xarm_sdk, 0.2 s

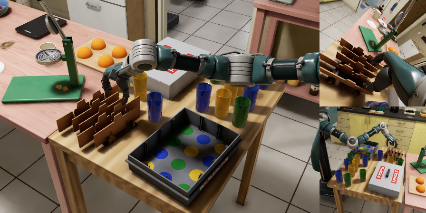R 715 -2 132, 8 -1 -100, 98 -20 8, 65, tips 15 6 124, 24 84 126, 6 88 125, -10 40 66, -22 39 60. Camera 130 726 832, 39 -67 -63, -87 -50 0
arm.set_servo_cartesian([715.3, -2.4, 131.8, 175.4, -0.2, 78.3])
arm.set_gripper_position(574)
arm.move_thumb(15.2, 6.1, 124.3)
arm.move_index(23.6, 84.2, 125.6)
arm.move_middle(6.0, 87.6, 125.4)
arm.move_ring(-10.3, 39.8, 66.3)
arm.move_little(-21.6, 38.9, 60.3)

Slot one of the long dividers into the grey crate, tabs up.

arm.set_servo_cartesian([715.2, -2.4, 121.2, 175.4, -0.2, 78.3])
arm.set_gripper_position(391)
arm.move_thumb(15.2, 18.6, 124.3)
arm.move_index(23.6, 72.8, 125.6)
arm.move_middle(6.0, 75.7, 125.3)
arm.move_ring(-10.4, 39.9, 67.0)
arm.move_little(-21.4, 38.8, 60.5)
